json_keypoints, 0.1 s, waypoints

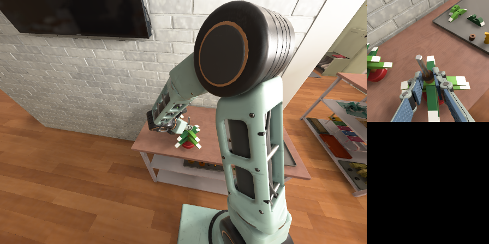R 477 193 173, 61 -36 -71, -50 -87 1, 24. Base. Camera 0 147 687, 70 11 -71, 15 -99 0
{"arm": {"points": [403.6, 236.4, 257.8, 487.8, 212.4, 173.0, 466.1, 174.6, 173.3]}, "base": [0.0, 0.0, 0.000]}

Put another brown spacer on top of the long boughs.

{"arm": {"points": [403.6, 236.4, 241.3, 481.9, 202.5, 156.4, 472.0, 185.1, 156.5]}, "base": [-0.1, 0.2, 0.000]}
